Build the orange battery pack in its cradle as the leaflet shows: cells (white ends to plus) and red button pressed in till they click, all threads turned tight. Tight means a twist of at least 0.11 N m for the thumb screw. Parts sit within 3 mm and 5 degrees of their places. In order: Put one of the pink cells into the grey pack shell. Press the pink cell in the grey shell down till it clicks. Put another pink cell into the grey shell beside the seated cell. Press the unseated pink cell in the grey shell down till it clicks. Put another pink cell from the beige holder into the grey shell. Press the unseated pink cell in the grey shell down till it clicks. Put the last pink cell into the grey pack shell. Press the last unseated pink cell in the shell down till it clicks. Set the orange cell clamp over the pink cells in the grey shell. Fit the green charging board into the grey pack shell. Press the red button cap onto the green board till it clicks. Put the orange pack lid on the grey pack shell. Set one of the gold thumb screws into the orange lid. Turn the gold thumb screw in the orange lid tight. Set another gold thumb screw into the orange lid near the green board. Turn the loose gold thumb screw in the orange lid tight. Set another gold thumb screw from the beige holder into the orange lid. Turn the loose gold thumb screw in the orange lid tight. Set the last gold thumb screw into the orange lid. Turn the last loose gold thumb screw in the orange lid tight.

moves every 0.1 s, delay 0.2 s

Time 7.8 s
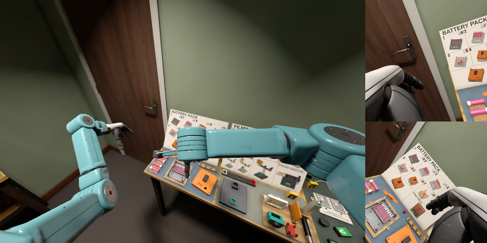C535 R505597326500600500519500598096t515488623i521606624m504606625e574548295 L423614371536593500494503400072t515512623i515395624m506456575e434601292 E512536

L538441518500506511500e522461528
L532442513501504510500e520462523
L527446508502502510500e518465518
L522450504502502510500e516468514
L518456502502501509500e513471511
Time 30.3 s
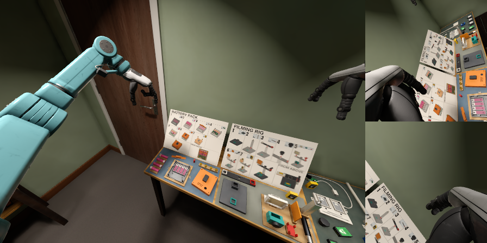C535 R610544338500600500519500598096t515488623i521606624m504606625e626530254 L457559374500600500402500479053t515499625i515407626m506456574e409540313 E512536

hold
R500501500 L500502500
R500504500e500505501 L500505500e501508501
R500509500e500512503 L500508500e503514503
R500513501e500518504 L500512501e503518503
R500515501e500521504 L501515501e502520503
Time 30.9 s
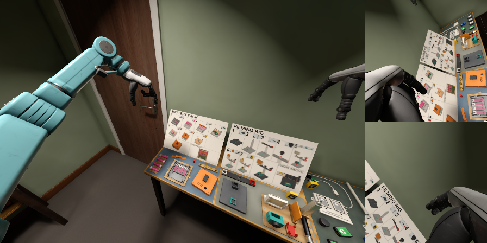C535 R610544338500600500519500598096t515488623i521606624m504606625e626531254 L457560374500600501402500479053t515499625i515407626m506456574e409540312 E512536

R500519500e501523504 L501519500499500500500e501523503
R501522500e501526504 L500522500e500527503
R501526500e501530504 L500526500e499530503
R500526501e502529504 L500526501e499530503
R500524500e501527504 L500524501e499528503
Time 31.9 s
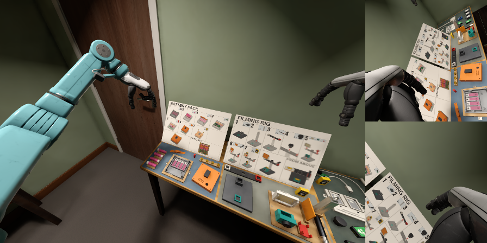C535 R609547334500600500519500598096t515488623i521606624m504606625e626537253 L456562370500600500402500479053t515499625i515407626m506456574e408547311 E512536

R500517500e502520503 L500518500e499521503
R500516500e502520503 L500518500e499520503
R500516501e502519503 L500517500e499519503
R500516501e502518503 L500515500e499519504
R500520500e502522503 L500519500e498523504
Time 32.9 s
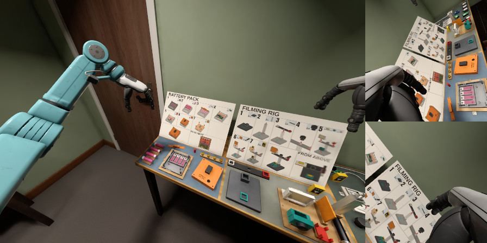C535 R608547328500600499519501598096t515488623i521606624m504606625e627540249 L455561364500600500402500479053t515499625i515407626m506456574e405550308 E512536

R500520501e502523504 L500520500e498524504
R500520501e503522504 L500520500e498523505
R500520500e503523504 L500520500e498524505
R500520500e503523505 L500519500e499524506
R500521500e503525505 L500521500499500500500e499525506
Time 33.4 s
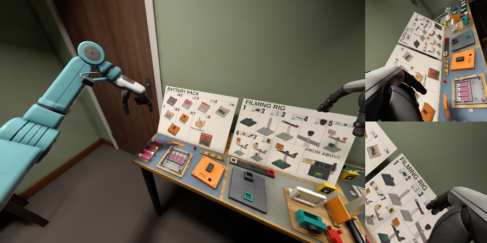C535 R607547324500600499519501598096t515488623i521606624m504606625e628541247 L454562360500600500402500478053t515499625i515407626m506456574e403553306 E512536

R500522500e503525505 L500522500e498526506
R500524500e503527505 L500523500e498528505
R500522500e503526505 L500522500e498527505
R500521500e503524505 L500522500e498526505
R500521500e503524505 L500521500e498526505
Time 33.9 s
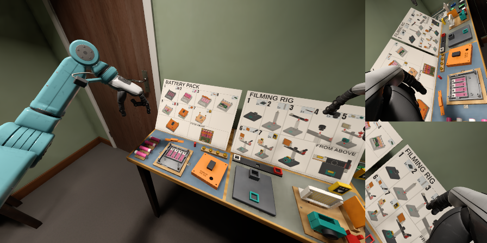C535 R606546318500600499519501598096t515488623i521606624m504606625e628542244 L453561354500600499402500478053t515499625i515407626m506456574e401554303 E512536

R500521500e503525505 L500521500e498526505
R500521500e503524505 L500521500e498525505
R500519500e503523505 L500519500e498524505
R500519499e503523505 L500519500500500500500e498524505
R500519499e503524505 L500519499e498524505
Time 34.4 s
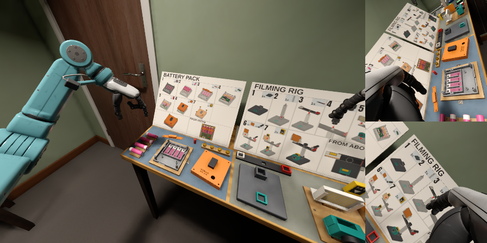C535 R605546312500600499519501598096t515488623i521606624m504606625e629544241 L452560348500600499402500478053t515499625i515407626m506456574e399556300 E512536

R500519499e503523506 L500519499e498524505
R500516499e502522507 L500516499e499523507
R500512499e502520509 L500512500e499520507
R500508500e501514507 L500508500501500500500e500514505
R499504499501500500500e500508504 Le500508502
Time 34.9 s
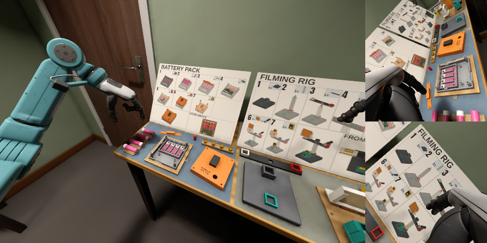C535 R604544306500600499519501598096t515488623i521606624m504606625e629544238 L451559342500600499402500478053t515499625i515407626m506456574e397557297 E512536

L500501498
L500501499
hold
hold
hold
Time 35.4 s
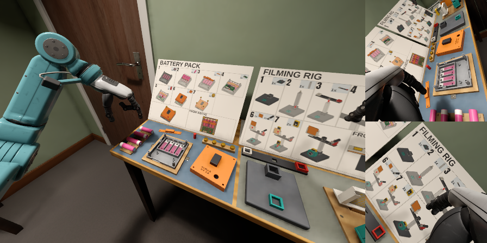C535 R603542303500600500519500598096t515488623i521606624m504606625e629545237 L450557339500600500402500478053t515499625i515407626m506456574e396557296 E512536

L500507501500506500500e498500499
L500515501500513500500e496498498
L500523501500522500500e496497498
L500529501500528500500e502500501
L500532501499530500500e506501504
L501531501499529500500e508499505
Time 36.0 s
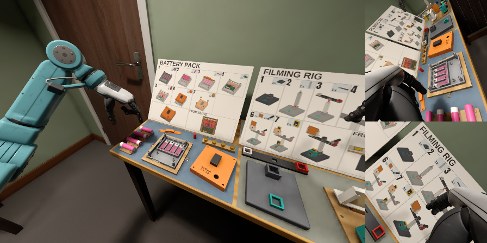C535 R603542303500600500519500598096t515488623i521606624m504606625e629545238 L450562340500600500400500496053t515499625i515407626m506456574e395556295 E512536

L500523501500523500500e506497504
L500515500500515500500e505499503
L500508500500507500500
hold
hold
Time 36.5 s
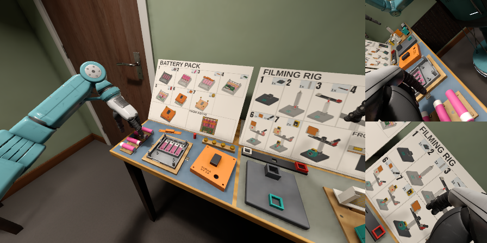C535 R603542303500600500519500598096t515488623i521606624m504606625e629545238 L450575340500600500408500540053t515499625i515407626m506456574e398556298 E512536

hold
L500505500
L500510499
R500500500 L500513499
L500513499501500500500
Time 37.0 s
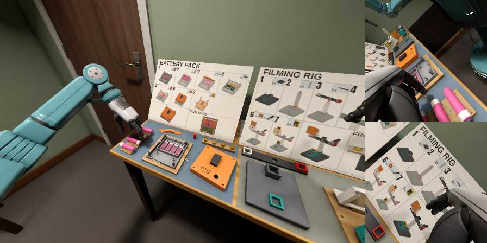C535 R603542303500600500519500598096t515488623i521606624m504606625e629545237 L450577340500600500409500541053t515499625i515407626m506456574e398557298 E512536

L500512500
L500509500
L500506500
hold
hold
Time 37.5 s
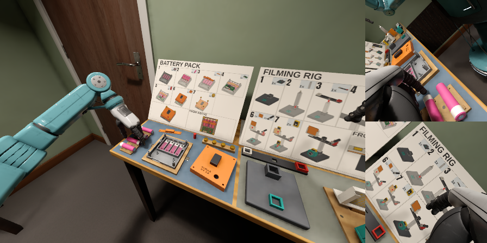C535 R603542303500600500519500598096t515488623i521606624m504606625e629545237 L450583340500600500409500541053t515499625i515407626m506456574e397559296 E512536

Lt500499500i500501500
Lt500497500i500503500
hold
Li500503500
Lt500497500i500504500
hold
Li500503500
Lt500498500i500504500
Lt500498500
Lt500498500i500504500
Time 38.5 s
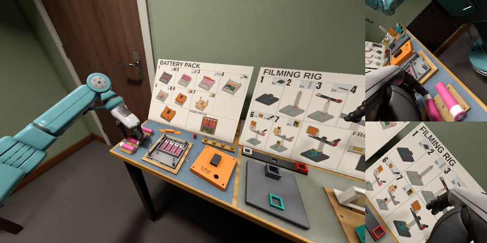C535 R603542303500600500519500598096t515488623i521606624m504606625e629545237 L450583340500600500409500541044t516495625i515414626m506456574e397560296 E512536

Lt500497500i500499500
Li500504500
Lt500491500i501510499m500500497
Lt500486499i501517498
Lm500500497
Lt501483499i501516499m501500497
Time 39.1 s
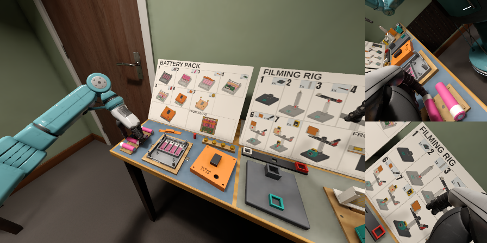C535 R603542303500600500519500598096t515488623i521606624m504606625e629545237 L450583340500600500409500541041t516493625i516418625m506456573e397560296 E512536

Lm501500497
Lm500500497
Li501516498m500500497
hold
L500494500m500500497
L500485500
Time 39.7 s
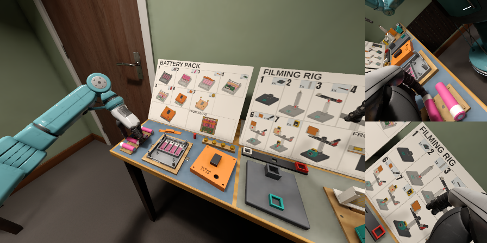C535 R603542303500600500519500598096t515488623i521606624m504606625e629545237 L450583340500600500409500541040t515493625i515418626m506456567e397560296 E512536

L501476500500494500500m500500497
L503470500499484500500
L508469499500474500500
L514472499500467500500m500499499
L522478498500464500500e488490493
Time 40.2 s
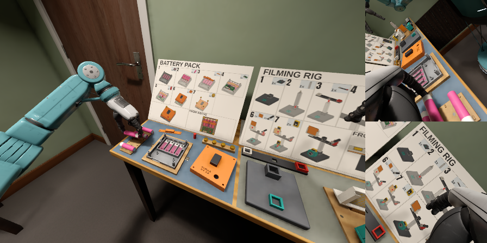C535 R603542303500600500519500598096t515488623i521606624m504606625e629545237 L451573340500600500404500527040t516493625i515419626m506456564e397556297 E512536

L529484498500463499500e493492496
L535491497500463499500
L540497497500463499500
L539504497500462499500
L535510497500462499500
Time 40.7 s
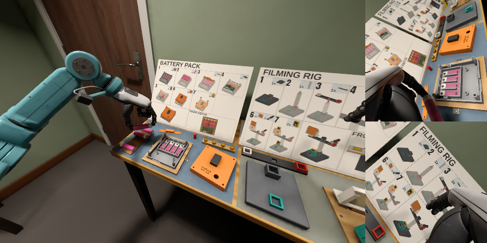C535 R603542304500600500519500598096t515488623i521606624m504606625e629545238 L465564339499600500407499462041t516493625i515419626m506455563e393553295 E512536

L527517497500463499500
L519524498500464500500
L511526499500471500500
L505523500500484499500
L502516500500493499500
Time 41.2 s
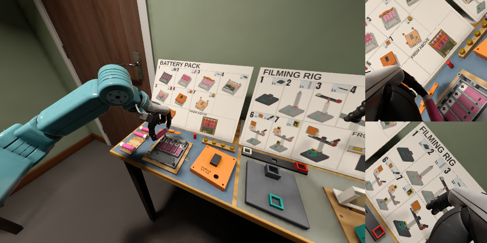C535 R603542304500600500519500598096t515488623i521606624m504606625e629545237 L480572338499600500450500413041t516493625i515419626m506455563e402554301 E512536

L500508500500498500500
hold
hold
hold
L500505500
L499510501
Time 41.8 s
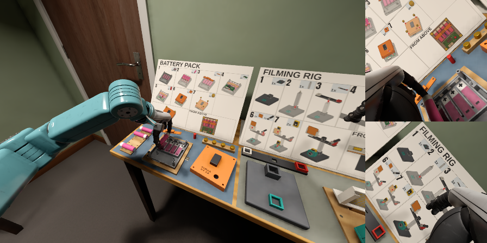C535 R603542304500600500519500598096t515488623i521606624m504606625e629545237 L481578338500600500459500409041t516493625i515419626m506455563e404557301 E512536

L499511501
L500510500t500487499i501511499
Lt500496500i500504500
L500502500t500501500i500499500
L500502500t500501500i500499500
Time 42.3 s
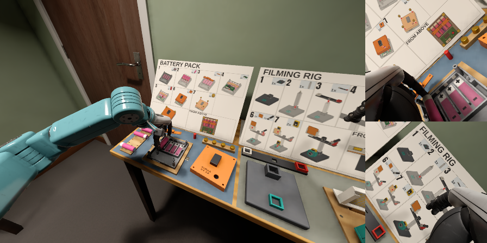C535 R603542304500600500519500598096t515488623i521606624m504606625e629545237 L480582338500600500459500409041t516493625i515418626m506455563e403559300 E512536

Lt500502500i500498500
Lt500502500i500497500
Lt500503500i500496500
Lt500502500
Li500497500
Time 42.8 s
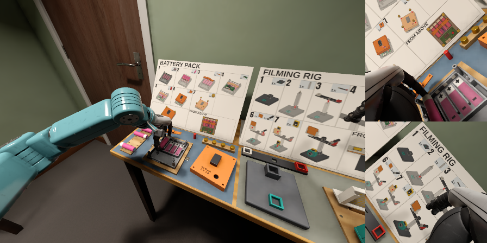C535 R603542304500600500519500598096t515488623i521606624m504606625e629545238 L481582338500600500459500409045t516496625i515416625m506455563e403560300 E512536

Lt500502500i500498500
L500500500t500502500
L500496500i501499500
L500492500t499499500m500501512
L500490499t499493500
L499490500t500490500
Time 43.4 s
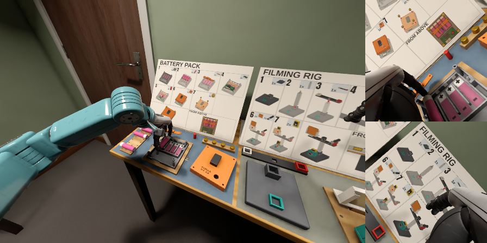C535 R603542304500600500519500598096t515488623i521606624m504606625e629545237 L481582338500600500459500409048t516497625i515412625m506455563e403559300 E512536

L499493500t500490500i499500500
L500496500t500491500
L500499500t500498500i500507500m500500499
L500501500t500502500i500502500m500500499
L500503500t500498500i500506500
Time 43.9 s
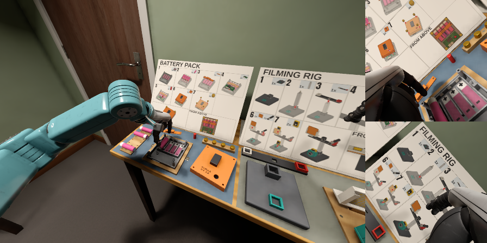C535 R603542304500600500519500598096t515488623i521606624m504606625e629545237 L480578338500600500459500409036t515485625i515412625m506456575e404558301 E512536

L500504500t500498500i500505500
L500505500i500505500m500500501
L500506500t500498500i500505500
L500507500i500503500
L500508500t501494499i501506499m500500498
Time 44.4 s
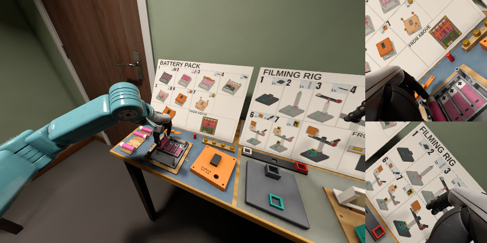C535 R603542304500600500519500598096t515488623i521606624m504606625e629545237 L480580338500600500459500409031t515484625i515420625m506456574e404558300 E512536

L500508500m500500497
L500507500t501492499i501506500m500500497
L500506500m500500497
hold
Li501507499m500500498
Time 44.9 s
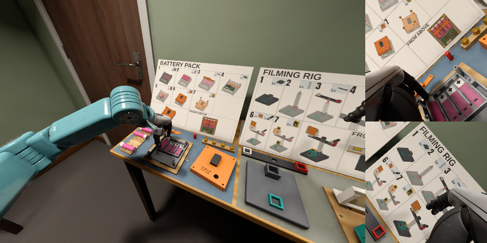C535 R603542304500600500519500598096t515488623i521606624m504606625e629545238 L480581338500600500459500409031t515485624i515421625m506456572e403560300 E512536

hold
Lt501490499i501509499m500500498
Lt501489499i501509499m500500497
Lt501488498i500509499
L500500500t501489498i500508499m500500499
L500491500t501494499i500503500m500500503e500492502
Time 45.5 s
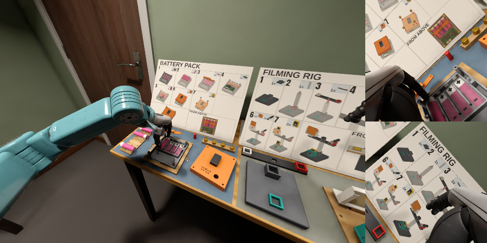C535 R603542304500600500519500598096t515488623i521606624m504606625e629545238 L480582338500600500459500409029t515485624i516424625m506456568e403560300 E512536

L499480501500505500500t501503500i500496500m500500506
L497473501501514500500t500516501i500484501m500500506
L493473502500524500500t500520501i500481501m500500505
L488476505500531500500i500487500
L481480509500535499500
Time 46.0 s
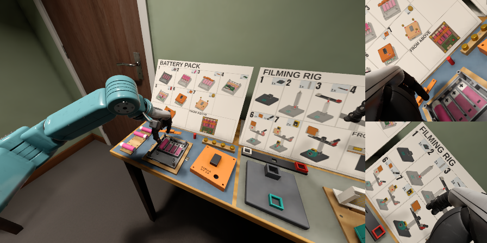C535 R603542304500600500519500598096t515488623i521606624m504606625e629545238 L480575338500600500451500413032t515485624i515420625m506456572e403555301 E512536

L475486511500536499500
L471492513500537500500
L468498515500537500500
L468503514500536500500
L471509512500536501500
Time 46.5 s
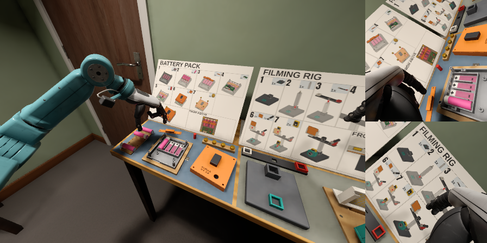C535 R603542304500600500519500598096t515488623i521606624m504606625e629545237 L471566342500600500413500451053t515500625i515407625m506456575e397552298 E512536

L477514510501536501500
L483519508501535501500
L489520505500529501500
L495517503500521501500
L498512501501513501500
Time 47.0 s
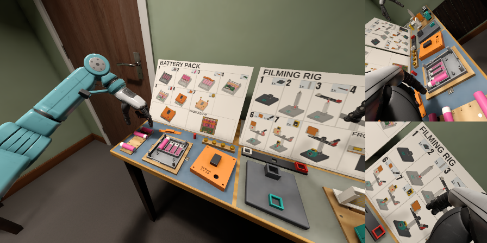C535 R603542304500600500519500598096t515488623i521606624m504606625e629545237 L456571348501600500402501521053t515500625i515407625m506456575e403553301 E512536

hold
hold
hold
L501505500
L501510500
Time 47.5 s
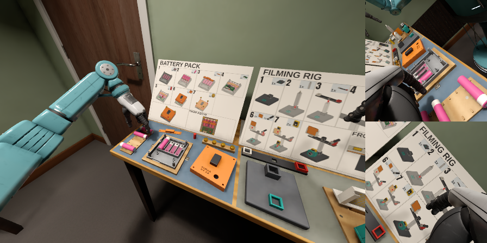C535 R603542304500600500519500598096t515488623i521606624m504606625e629545237 L454576349500600500409500541053t515500625i515407625m506456575e407553303 E512536

L500513500
L500514500
L500512500
L500510500
hold
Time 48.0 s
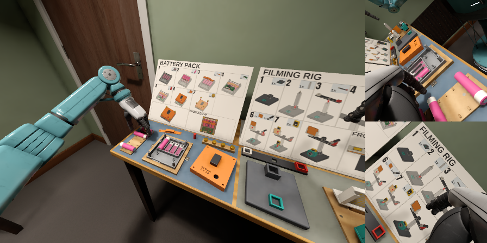C535 R603542304500600500519500598096t515488623i521606624m504606625e629545237 L454581349500600500409500541053t515500625i515407625m506456575e406556303 E512536

hold
L500500500
Lt500496500i500505500
hold
Lt500496500i500505500
Lt500496500i500505500
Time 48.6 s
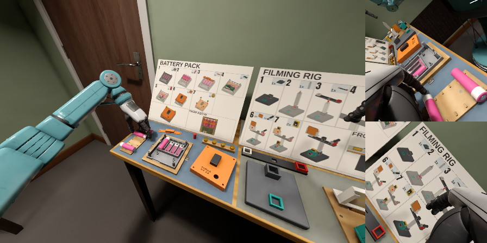C535 R603542304500600500519500598096t515488623i521606624m504606625e629545237 L454583349500600500409500541053t515500625i515407625m506456575e406557302 E512536

Lt500496500i500505500
Lt500496500i500505500
Lt500496500i500505500
Lt500497500i500503500m500500499
Lt500491500i500509500m500500497
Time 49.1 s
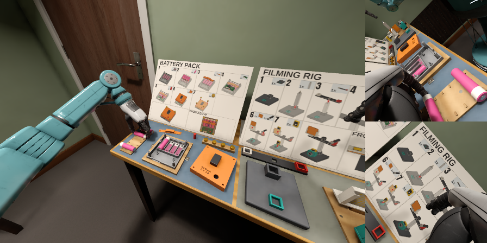C535 R603542304500600500519500598096t515488623i521606624m504606625e629545237 L454583349500600500409500541042t515493624i515416625m506456575e406557302 E512536

Lt501485500i501515499
Lt500484499i501516498m500500497
Lt500483499i501516498m500500497
Lm500500497
Lt501483499m500500497
Lm500500497
L500498500
